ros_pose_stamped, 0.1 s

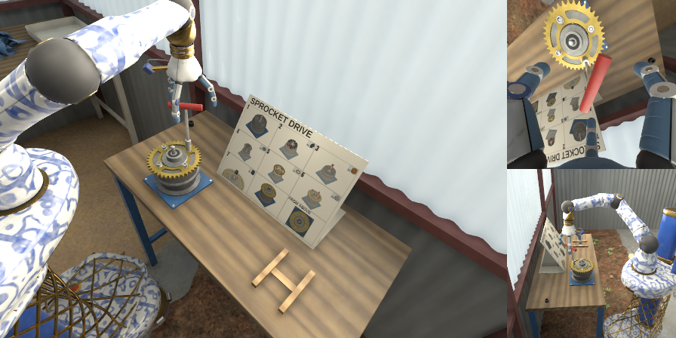R 378 -356 272, -2 0 -100, 99 -10 -2, 133, tips 0 -74 146, 65 38 147, -65 38 147. Base. Camera -305 -621 756, 69 6 -72, 15 -99 7
pose: {position: {x: 0.3784, y: -0.3556, z: 0.2716}, orientation: {x: -0.743, y: -0.669, z: 0.005, w: 0.006}}
gripper: {position: 0.1334}
thumb: {thumb_x: 0.0000, thumb_y: -0.0740, thumb_z: 0.1465}
index: {index_x: 0.0650, index_y: 0.0375, index_z: 0.1469}
middle: {middle_x: -0.0650, middle_y: 0.0375, middle_z: 0.1469}
base: {forward: 0.0000, left: 0.0000, turn_left: 0.000}

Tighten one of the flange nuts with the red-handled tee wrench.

pose: {position: {x: 0.3672, y: -0.3537, z: 0.2745}, orientation: {x: -0.693, y: -0.718, z: 0.043, w: 0.038}}
gripper: {position: 0.1332}
thumb: {thumb_x: 0.0000, thumb_y: -0.0737, thumb_z: 0.1465}
index: {index_x: 0.0652, index_y: 0.0367, index_z: 0.1469}
middle: {middle_x: -0.0654, middle_y: 0.0369, middle_z: 0.1469}
